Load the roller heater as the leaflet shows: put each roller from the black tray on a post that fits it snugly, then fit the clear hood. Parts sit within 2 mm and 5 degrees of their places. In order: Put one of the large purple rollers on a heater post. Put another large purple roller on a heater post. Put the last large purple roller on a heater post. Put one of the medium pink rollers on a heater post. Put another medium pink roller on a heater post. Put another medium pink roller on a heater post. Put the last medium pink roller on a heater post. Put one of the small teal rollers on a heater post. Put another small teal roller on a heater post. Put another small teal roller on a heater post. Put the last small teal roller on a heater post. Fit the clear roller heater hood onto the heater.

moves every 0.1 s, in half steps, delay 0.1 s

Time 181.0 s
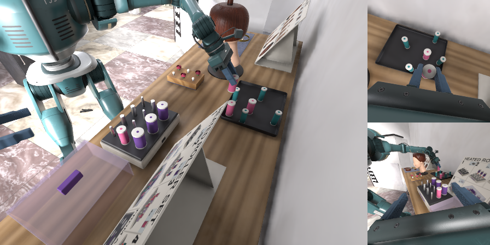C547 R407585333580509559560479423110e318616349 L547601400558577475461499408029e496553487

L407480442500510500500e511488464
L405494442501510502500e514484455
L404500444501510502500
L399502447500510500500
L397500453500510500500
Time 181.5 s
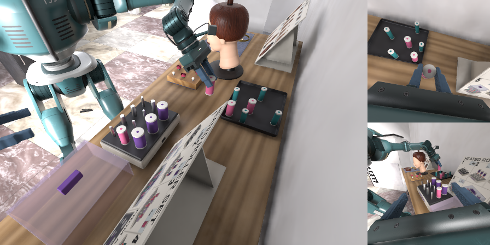C547 R407585333580509559560479423110e318616349 L522595385556577470453500412029e500551476

L397500457500512500500
L394500464501512502500
L394500471501510502500e505488433
L392502476500510500500e500488424
L389500478500510500500e496486417
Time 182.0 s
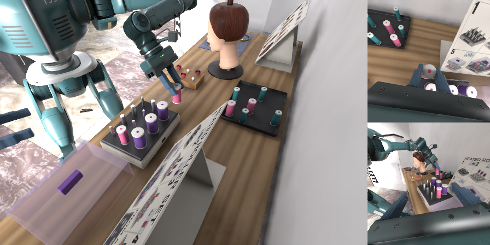C547 R407585333580509559560479423110e318616349 L494595374553577465444500417029e502549459

L390500480498510501500
L390502480500510500500
L391504479501508502500
L398506478501506502500
L416508481500504500500e465496410
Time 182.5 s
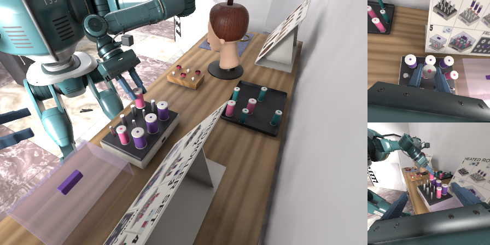C547 R407584333580509559560479423110e318616348 L463595369549577460437500422029e498547433

L441508485e467482434
L470506492
hold
hold
hold
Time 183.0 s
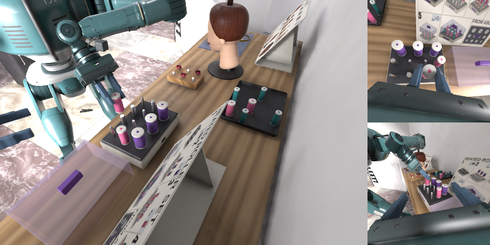C547 R407585333580509559560479423110e318616349 L449597366549577459436500423029e491545418

L502512499
L502524499
L500526500
L500520500
L500518500
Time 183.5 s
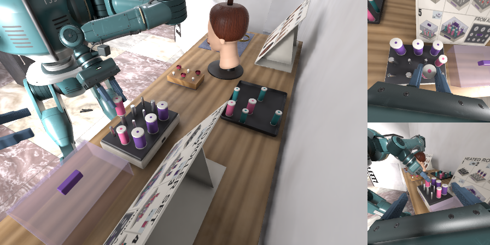C547 R407585333580509559560479423110e318616349 L450601365549577459436500423029e491547418

L500516500
hold
hold
L500500500
hold
L500504500
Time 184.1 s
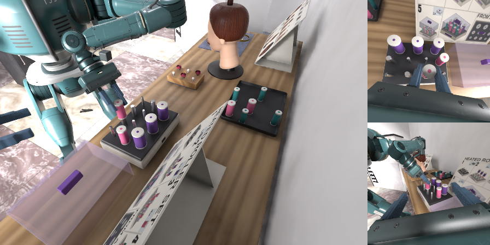C547 R407585333580509559560479423110e318616349 L450604365549577459436500423029e491549417

L500516500
L500530500
L500538500
L500542500
L498534501
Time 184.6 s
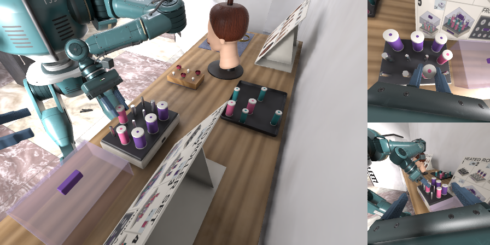C547 R407585333580509559560479423110e318616349 L450611365549577459436500423029e491553417

L500522500500500500512
L500510500e502496499
Le499494498
hold
hold
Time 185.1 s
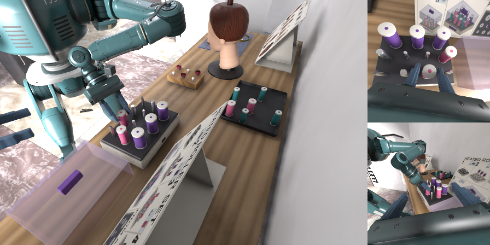C547 R407585333580509559560479423110e318616349 L450615365549577459436500423041e491555416

hold
L496472505
L498444508
L531442510
L572460509
L595480508500502500500
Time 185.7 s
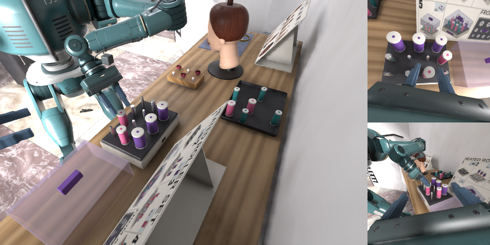C547 R406585333580509559560479423110e318616349 L452606367549577459436500423041e493550420

L602492506500504500500e538488612
L602500506499504498500e529494608
L605500507497504499500e517502603
L604504509499504498500e511506595
L604502512499504498500
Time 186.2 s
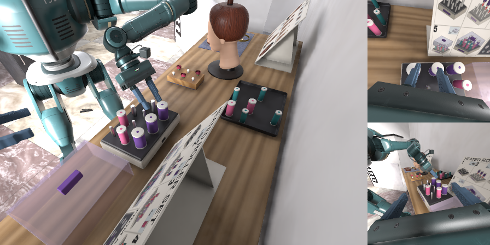C547 R407585333580509559560479423110e318616349 L479603369547577457434500425041e502548448

L600502521499506498500
L598502531498506497500
L596502539496504498500
L592502544497504499500
L590502548499504498500
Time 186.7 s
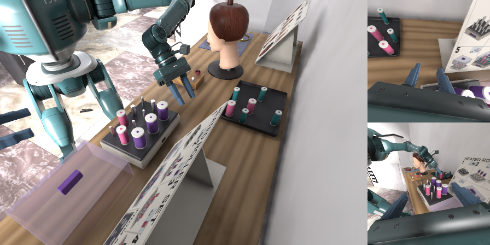C547 R407585333580509559560479423110e318616349 L507604375547575454430500428041e501551472

L591502550499504498500
L592508549499504498500
L591514547499504498500
L585530539499504498500
L579542533
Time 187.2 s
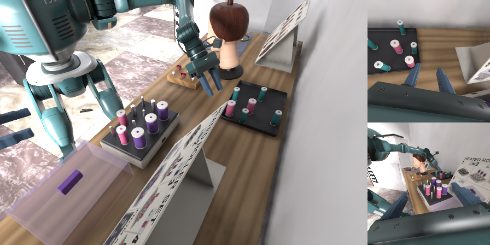C547 R407585333580509559560479423110e318616349 L532606388546574451427500431041e495554489

L562542524
L541532516
L519516505
L505504501
hold
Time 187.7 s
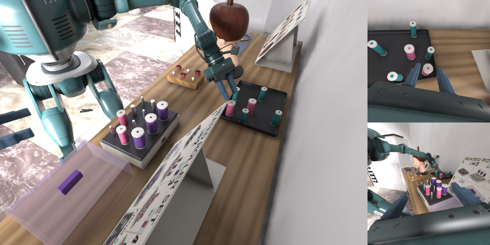C547 R407585333580509559560479423110e318616349 L546614394546574451427500432041e495555489

hold
hold
L505516493500502500500
L509534488
Re499500498 L511544487e512498472
L508542491500500500493
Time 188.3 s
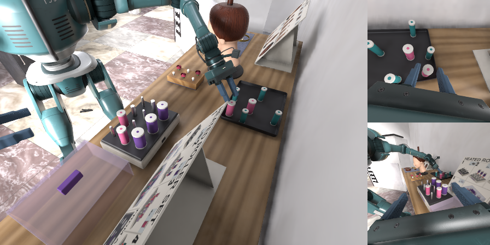C547 R407585333580509559560479423110e318616349 L547618393545574450426500433041e496555487

L506532494
L502526499
hold
hold
hold
